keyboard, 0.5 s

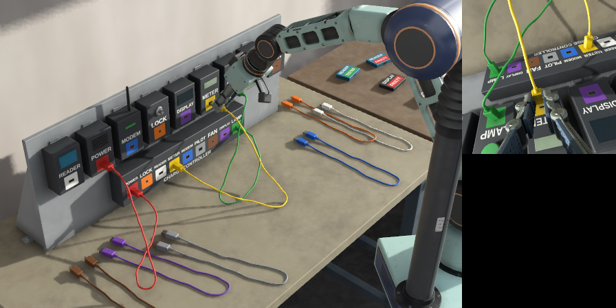R -26 993 1616, -43 81 39, -67 0 -74, 15. Base. Camera 1209, 0 58 81, 100 0 0

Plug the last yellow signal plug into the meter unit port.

> a5 r1 w3 x15
